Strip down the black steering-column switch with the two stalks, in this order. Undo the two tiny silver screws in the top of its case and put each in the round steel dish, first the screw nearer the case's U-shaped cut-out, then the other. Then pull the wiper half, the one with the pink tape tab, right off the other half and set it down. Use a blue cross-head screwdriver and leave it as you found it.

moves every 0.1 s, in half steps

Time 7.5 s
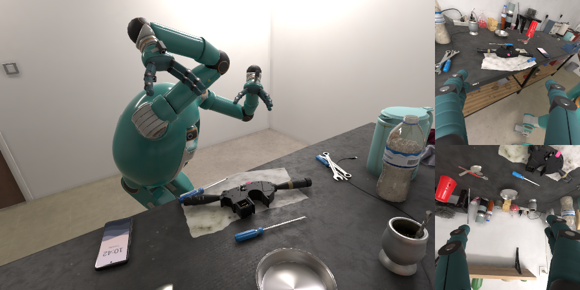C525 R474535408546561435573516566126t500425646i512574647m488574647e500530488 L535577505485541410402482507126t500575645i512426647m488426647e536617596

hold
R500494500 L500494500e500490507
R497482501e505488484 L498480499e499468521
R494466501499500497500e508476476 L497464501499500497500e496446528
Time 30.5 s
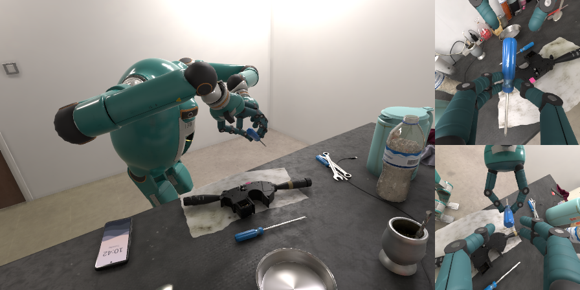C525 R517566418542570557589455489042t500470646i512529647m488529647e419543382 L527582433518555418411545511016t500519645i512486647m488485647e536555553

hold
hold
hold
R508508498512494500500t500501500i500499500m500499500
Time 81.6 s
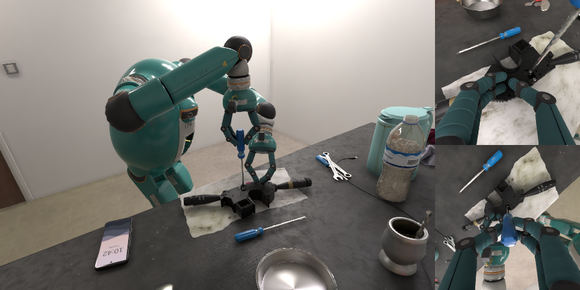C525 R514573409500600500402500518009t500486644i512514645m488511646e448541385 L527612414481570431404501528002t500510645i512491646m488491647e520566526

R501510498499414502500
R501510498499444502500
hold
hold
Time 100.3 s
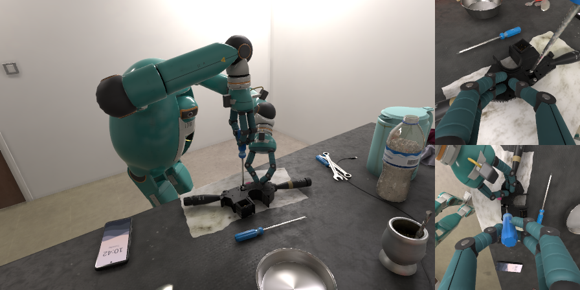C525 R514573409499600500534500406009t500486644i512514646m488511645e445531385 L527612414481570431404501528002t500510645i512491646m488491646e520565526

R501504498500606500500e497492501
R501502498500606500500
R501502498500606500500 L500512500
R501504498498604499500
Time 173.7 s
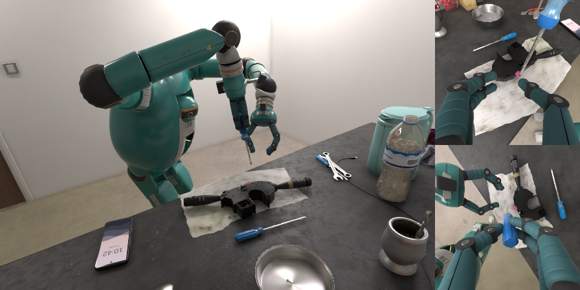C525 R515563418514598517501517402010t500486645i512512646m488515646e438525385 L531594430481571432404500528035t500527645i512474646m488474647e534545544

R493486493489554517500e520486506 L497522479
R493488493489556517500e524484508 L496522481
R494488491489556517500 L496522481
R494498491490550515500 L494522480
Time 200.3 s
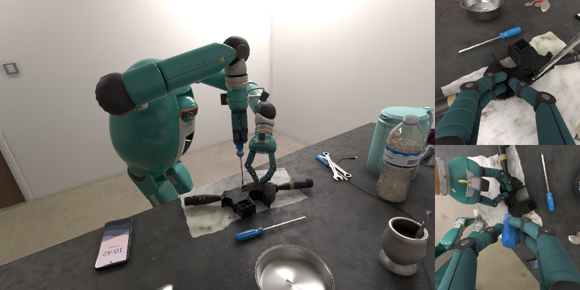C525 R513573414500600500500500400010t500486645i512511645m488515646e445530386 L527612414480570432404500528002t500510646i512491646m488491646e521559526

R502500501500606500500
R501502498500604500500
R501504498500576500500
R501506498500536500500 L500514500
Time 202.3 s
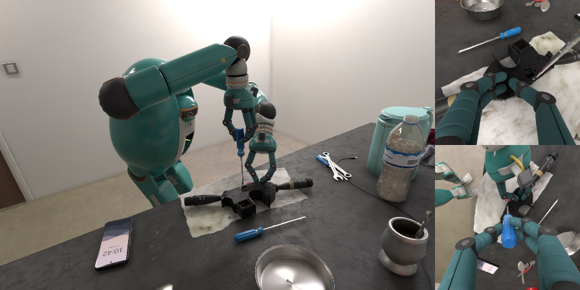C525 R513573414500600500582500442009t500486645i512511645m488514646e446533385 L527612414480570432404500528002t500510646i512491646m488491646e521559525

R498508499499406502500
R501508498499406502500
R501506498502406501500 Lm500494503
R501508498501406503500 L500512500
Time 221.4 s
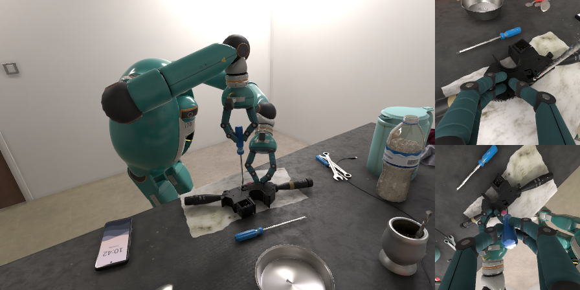C525 R513573414500600500405500531009t500486645i512510645m488515646e447535385 L527612414480570432404500528002t500510646i512491646m488491646e521559526

R501502498500604500500 L499512502
R501502498500604500500
R501502498500604500500
R501502498500606500500
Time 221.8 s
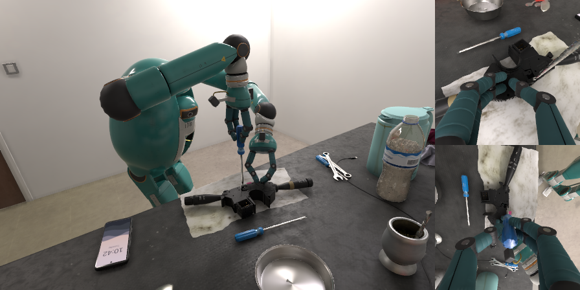C525 R513573414500600500462500593009t500486645i512510645m488515646e447534385 L527612414480570432404500528002t500510646i512491646m488491646e521559526

R501502498500604500500e497492501
R501502498500604500500
R501502498501604498500
R501502498501604498500
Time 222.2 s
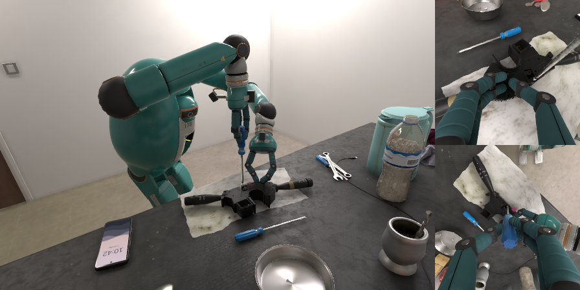C525 R513573414501600500538500592009t500486645i512510645m488515646e446532385 L527612414480570432404500528002t500510646i512491646m488491646e521559526

R500502500502606501500 L499514502m500496502
R500502500502606501500e499490502
R501502498500604500500
R499502497500604500500 L499514502
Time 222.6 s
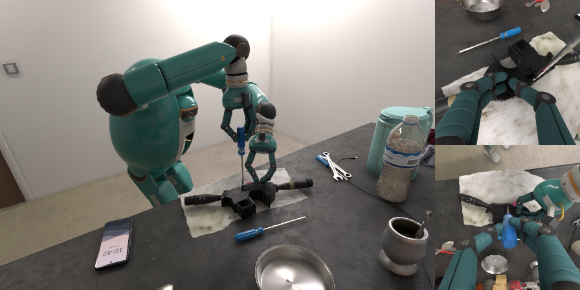C525 R513573414500600500593500538009t500486645i512510645m488515646e446531386 L527612414480570432404500528002t500510646i512491646m488491647e521559526

R501502498500604500500
R501502498502604501500
R501502498502604501500
R501502498500604500500i500488495m500476489e499490502 L499512502
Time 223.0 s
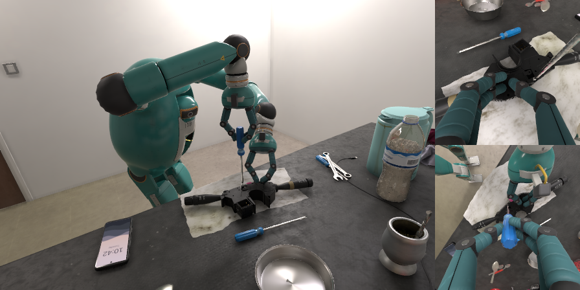C525 R513573414500600500593500462009t500486645i512510645m488515646e445530386 L527612414480570432404500528002t500510646i512491646m488491646e521559526

R500502500500604500500
R500502500500604500500 Lm500496502
R501502498500604500500
R503502499501606498500
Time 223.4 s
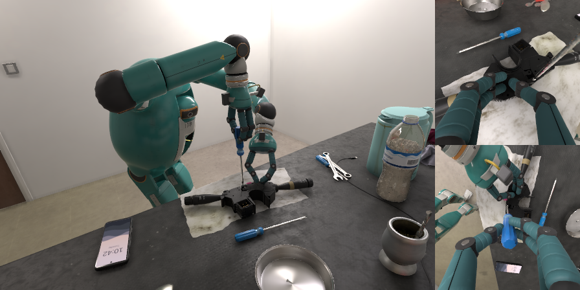C525 R513573414500600499548500412009t500486645i512510645m488515646e445529386 L527612414480570432404500528002t500510646i512491646m488491647e521559526

R502502501501604498500
R500502500502604501500e499492502
R501502498502604501500
R501502498500604500500
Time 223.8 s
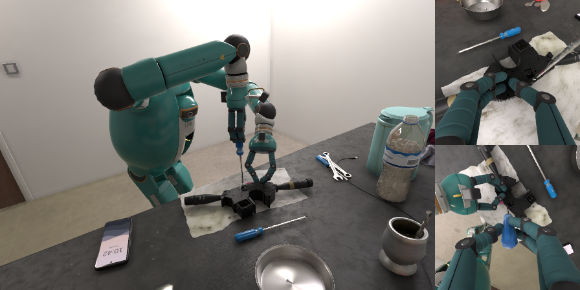C525 R513573414500600500472500404009t500486645i512510645m488515646e445528386 L527612414480570432404500528002t500510646i512491646m488491647e521558526

R501502498500606500500
R501504498500582500500
R501506498501540498500
R501508498
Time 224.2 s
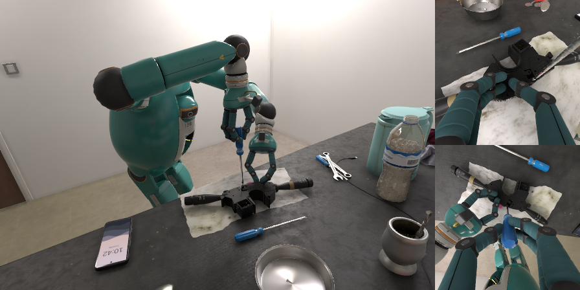C525 R513573414500600500425500434009t500486645i512510645m488515646e445527386 L527612414480570432404500528003t500510646i512491646m488490647e521559526

hold
hold
hold
R501508498499480502500 Lm500497502
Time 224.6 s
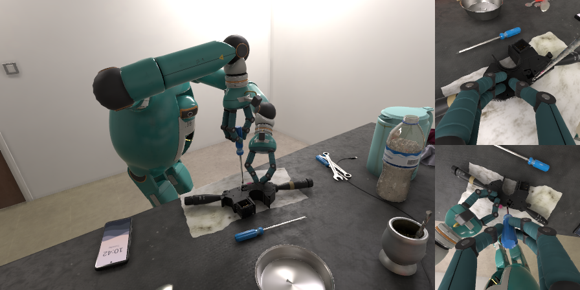C525 R513573414500600500426500433009t500486645i512510645m488515646e444527386 L527612414480570432404500528003t500510646i512491646m488490647e521559526

R501508498499444502500
R501508498500416500500
R501508498500408500500 Lm500497502
R501508498499408502500
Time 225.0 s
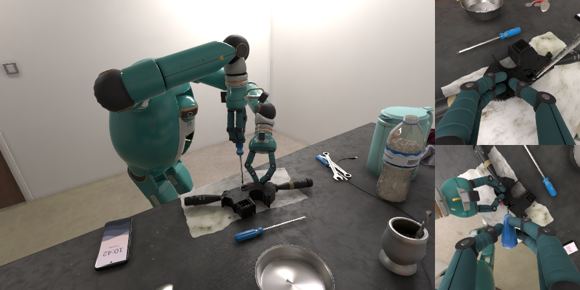C525 R513573414501600500467500406009t500486645i512510645m488515646e445528386 L527612414480570432404500528002t500510646i512491646m488491647e521559526

R500508500499406502500
R501508498502406501500
R501508498502406501500
R501508498499406502500
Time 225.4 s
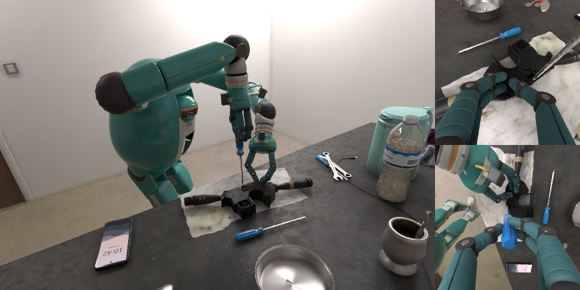C525 R513573414500600500533500406009t500486645i512510645m488515646e445530386 L527612414480570432404500528002t500510646i512491646m488491647e521559526

R500508500499406502500 Lm500497501
R500508500500406500500
R501508498500406500500
R501508498499406502500 Lm500496502
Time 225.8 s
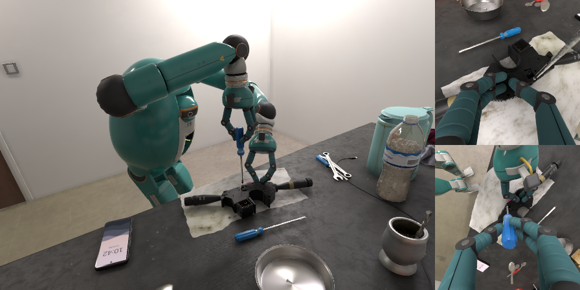C525 R513573414501600500589499455009t500486645i512510645m488515646e445531385 L527612414480570432404500528002t500510646i512491646m488491646e521559526

R503508499501406503500
R501508498501406503500
R500508500500406500500
R500508500500406500500
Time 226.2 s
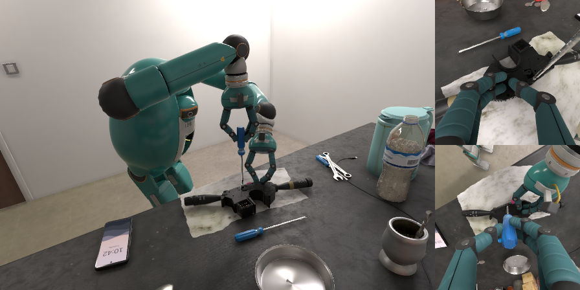C525 R513573414501600500598499521009t500486645i512510645m488515646e446533385 L527612414480570432404500528002t500510646i512491646m488491646e521559526

R501510498499406502500
R501510498501404503500 L502514501
R501508498501406503500
R501508498499406502500
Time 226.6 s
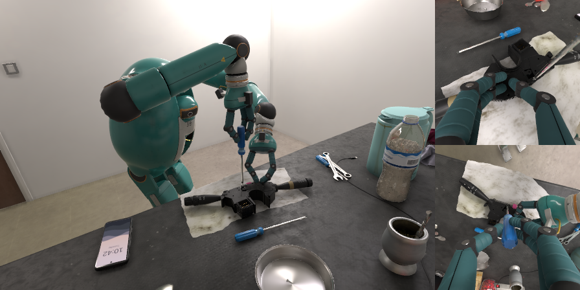C525 R513573414500600500569500572009t500486645i512510645m488515646e447534385 L527612414480570432404500528002t500510646i512491646m488491646e521559525

R501508498499406502500
R501508498499406502500
R501508498500406500500
R500508500501406503500
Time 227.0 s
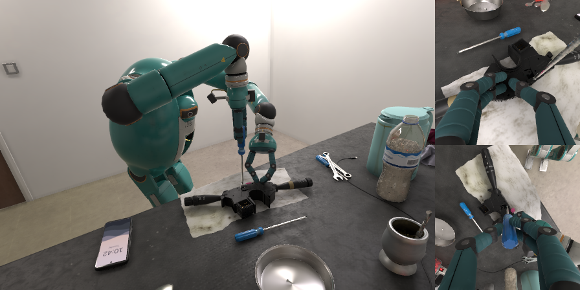C525 R513573414501600500500500600009t500486645i512510645m488515646e447536385 L527612414480570432404500528002t500510646i512491646m488491646e521559526

R498510499499406502500 Lm500495502
R501510498499406502500
R501508498499406502500
R501508498501406503500
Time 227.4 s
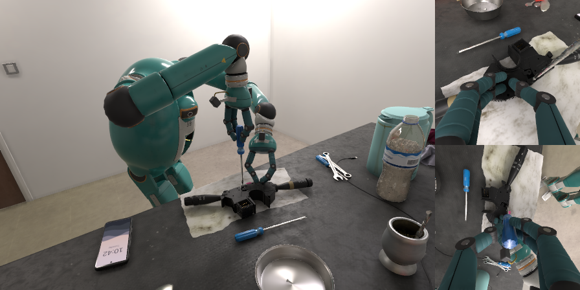C525 R513572414500600500437500578009t500486645i512510645m488515646e448538385 L527612414480570432404500528002t500510646i512491646m488491646e521559525

R501510498499406502500
R501508498500406500500 Lm500495503
R501508498500406500500
R501510498499406502500
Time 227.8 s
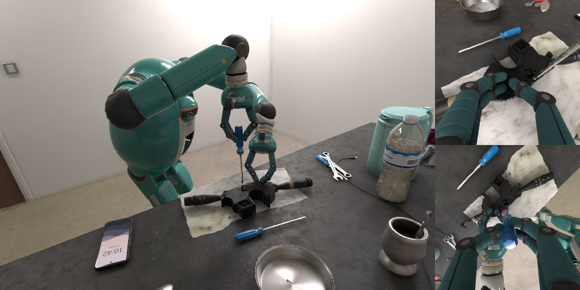C525 R513572414501600500404501529009t500486645i512510645m488515646e448539385 L527612414480570432404500528002t500510646i512491646m488491646e521559526

R501510498499406502500
R501510498501414503500
R501510498501444503500
R502510497500478500500
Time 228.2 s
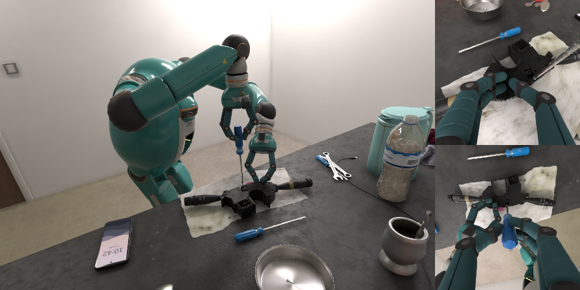C525 R513572414500600500404500473009t500486645i512510645m488515646e449540385 L527612414480570432404500528002t500510646i512491646m488491647e521559526

hold
hold
R501504498
R501500498499504502500e497484501
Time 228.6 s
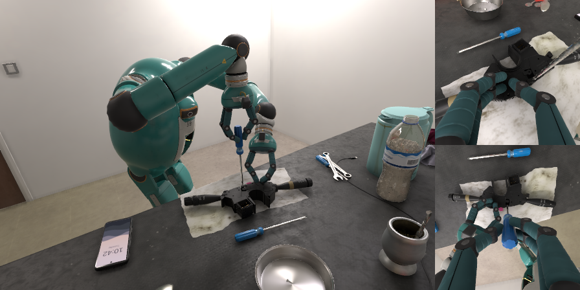C525 R513572414500600500404500473009t500486645i512510645m488515646e449540385 L527612414480570432404500528002t500510646i512491646m488491646e521559526

R501500498500540500500e493476500 Lm500494503
R501500498500580500500e488468500
R501502498501598498500 L499512502
R503500499501604498500 Lm500493503
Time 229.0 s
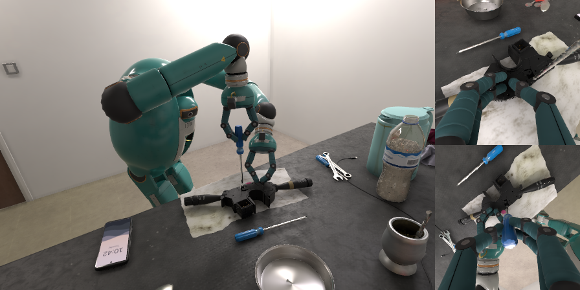C525 R513572414500600500405500531009t500486645i512510645m488515646e447535385 L527612414480570432404500528002t500510646i512491646m488491647e521559526

R501500498502604501500e497490501
R501502498502604501500
R501502498500604500500
R501502498500604500500
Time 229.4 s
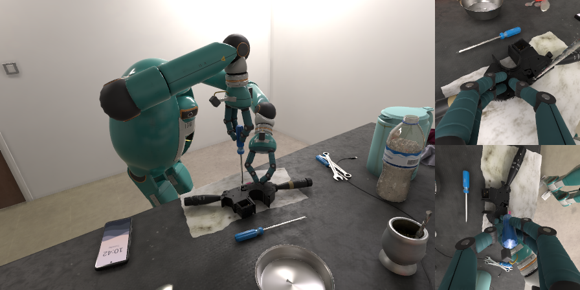C525 R513572414500600500446500584009t500486645i512510645m488515646e447534385 L527612414480570432404500528002t500510646i512491646m488491647e521559526

R501500498500604500500 Lm500493502
R501502498500604500500
R501502498500604500500e499490502 Lm500492503
R501502498500604500500
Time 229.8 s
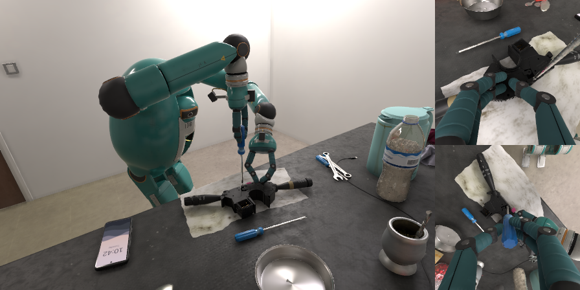C525 R513572414500600500530500596009t500486645i512510645m488515646e446532385 L527612414480570432404500528002t500510646i512491646m488491646e521559526

R501502498500604500500
R501502498500604500500
R501500498500604500500 L502514501
R501500498500604500500e499490502
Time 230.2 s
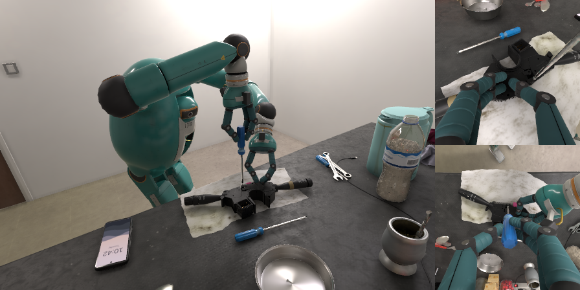C525 R513572414500600500588500547009t500486645i512510645m488515646e446532386 L527612414480570432404500528002t500510646i512491646m488491646e521559526

R501502498500604500500
R501502498501604498500
R500502500501604498500
R500502500502604501500
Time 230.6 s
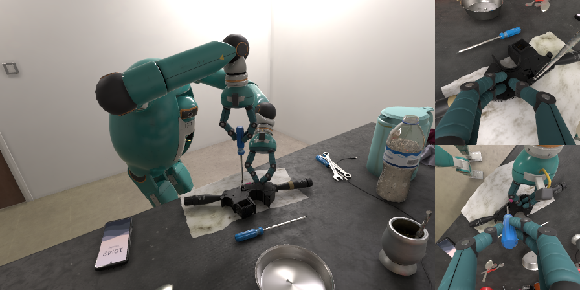C525 R513572414500600500596500472009t500486645i512510645m488515646e445530386 L527612414480570432404500528002t500510646i512491646m488491646e521559526

R503502499502604501500
R503500499500604500500e499490502
R501500498500604500500
R501502498502604501500
